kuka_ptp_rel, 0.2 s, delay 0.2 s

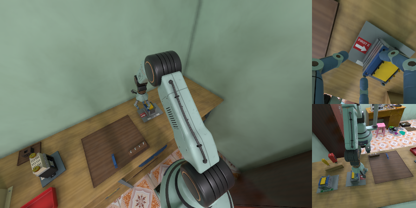R joints 9 43 86 4 46 83, 564 -80 125, 1 4 -100, -8 -100 -4, 67, tips 0 -42 147, 36 21 147, -36 21 146. Torso joints 316. Base. Camera 34 164 768, 55 -39 -73, -58 -82 0

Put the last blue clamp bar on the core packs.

PTP_REL {A1 -1.57, A2 -1.32, A3 3.06, A4 -0.32, A5 -1.84, A6 -6.30}
GRIP(73.9)
